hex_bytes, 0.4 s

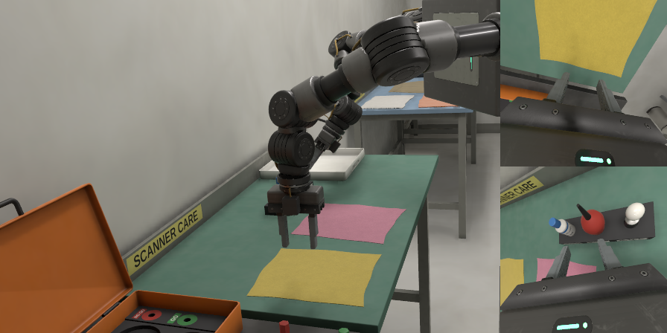R 134 500 1767, -64 76 -8, 20 27 94, 52. L 56 493 1150, 0 100 0, 94 0 -35, 52. Base. Camera 625, -3 27 96, 99 10 0

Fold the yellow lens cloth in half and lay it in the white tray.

714570839748706AAD86D80080080080080080087A800800800
